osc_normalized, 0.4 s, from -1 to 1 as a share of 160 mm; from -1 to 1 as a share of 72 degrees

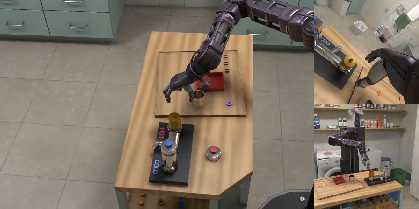R 466 -318 159, 0 1 -100, 90 -44 -1, 64, tips 13 1 105, 20 77 105, 5 77 106, -8 33 56, -18 33 50. Base. Camera 885 755 1319, -21 -67 -72, -93 35 -6

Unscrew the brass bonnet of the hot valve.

[0.172, 0.140, 0.001, 0.001, 0.001, -0.089, -0.58, 0.000, 0.000, 0.000, 0.000, 0.000, 0.000, 0.000, 0.000, 0.000, 0.000, 0.000, 0.000, 0.000, 0.000, 0.000, 0.000, 0.000, 0.000]
